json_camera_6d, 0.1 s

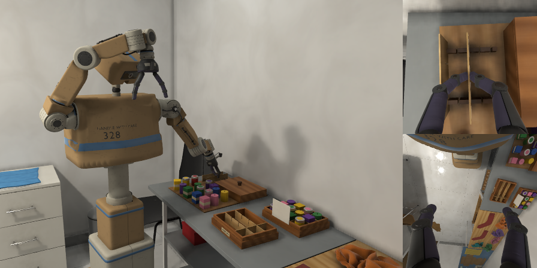R -212 -161 1388, 7 99 10, 80 -12 59, 126, tips 0 -74 146, 0 74 147. L 107 280 2224, 33 85 40, 54 18 -82, 0, tips 0 5 145, 0 -8 146. Base. Camera 781, 1 -98 -21
{"right": {"position": [-0.212, -0.161, 1.388], "rotation": [-0.602, -0.036, 0.798, 0.795, -0.117, 0.595], "gripper": 0.126, "thumb": [0.000, -0.074, 0.146], "index": [0.000, 0.074, 0.147]}, "left": {"position": [0.107, 0.280, 2.224], "rotation": [0.775, -0.490, 0.398, 0.537, 0.181, -0.824], "gripper": 0.000, "thumb": [0.000, 0.005, 0.145], "index": [0.000, -0.008, 0.146]}, "base": [0.000, 0.000, 0.000]}

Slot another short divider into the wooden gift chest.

{"right": {"position": [-0.212, -0.161, 1.388], "rotation": [-0.602, -0.036, 0.798, 0.795, -0.117, 0.595], "gripper": 0.126, "thumb": [0.000, -0.074, 0.146], "index": [0.000, 0.074, 0.147]}, "left": {"position": [0.108, 0.267, 2.222], "rotation": [0.775, -0.490, 0.398, 0.537, 0.180, -0.824], "gripper": 0.000, "thumb": [0.000, -0.022, 0.126], "index": [0.000, 0.032, 0.116]}, "base": [0.000, 0.000, 0.000]}
